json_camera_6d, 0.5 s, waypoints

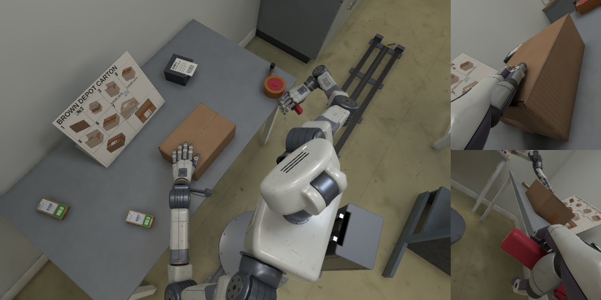R 319 -201 1442, -35 56 75, -74 33 -59, 54, tips 15 14 124, 21 82 125, 4 84 125, -12 83 122, -27 85 109. L -156 80 1227, -4 4 100, 1 100 -4, 30, tips 56 -104 74, 27 -144 96, 4 -154 102, -18 -145 97, -40 -123 85. Base. Camera 1227, 3 -40 -92
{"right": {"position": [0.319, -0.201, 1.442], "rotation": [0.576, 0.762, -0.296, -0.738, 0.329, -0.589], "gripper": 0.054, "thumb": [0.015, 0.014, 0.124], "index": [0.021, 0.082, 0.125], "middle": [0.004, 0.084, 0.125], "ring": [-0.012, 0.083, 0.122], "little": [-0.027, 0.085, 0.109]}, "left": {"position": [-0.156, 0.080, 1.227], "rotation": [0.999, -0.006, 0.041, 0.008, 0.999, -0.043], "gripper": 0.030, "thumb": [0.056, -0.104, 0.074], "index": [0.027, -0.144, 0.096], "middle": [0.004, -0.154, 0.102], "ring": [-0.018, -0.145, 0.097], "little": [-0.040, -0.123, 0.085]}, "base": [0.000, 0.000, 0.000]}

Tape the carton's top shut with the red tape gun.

{"right": {"position": [0.312, -0.190, 1.458], "rotation": [0.575, 0.763, -0.296, -0.739, 0.330, -0.587], "gripper": 0.056, "thumb": [0.015, 0.011, 0.124], "index": [0.021, 0.082, 0.125], "middle": [0.004, 0.082, 0.125], "ring": [-0.012, 0.082, 0.122], "little": [-0.027, 0.085, 0.109]}, "left": {"position": [-0.156, 0.086, 1.236], "rotation": [0.999, -0.002, 0.036, 0.006, 0.996, -0.092], "gripper": 0.015, "thumb": [0.056, -0.104, 0.075], "index": [0.027, -0.138, 0.103], "middle": [0.006, -0.139, 0.115], "ring": [-0.018, -0.144, 0.099], "little": [-0.040, -0.123, 0.085]}, "base": [0.000, 0.000, 0.000]}
